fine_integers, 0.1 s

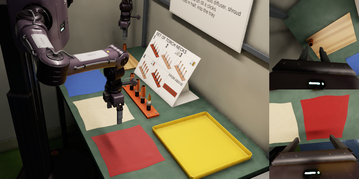R 400 -242 161, 0 0 -100, 49 -87 0, 110. L 348 654 136, 0 -1 -100, -10 -100 1, 38. Base. Camera 550 -1287 970, -5 84 -54, 100 8 3
39979,-24214,16141,30408,7893,22,11000,34835,65399,13596,31319,-1539,27,3751,0,0,0

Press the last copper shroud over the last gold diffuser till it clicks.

39982,-24230,16129,30414,7892,17,11000,34668,66957,10649,31391,-1558,25,3751,-3,2,-1
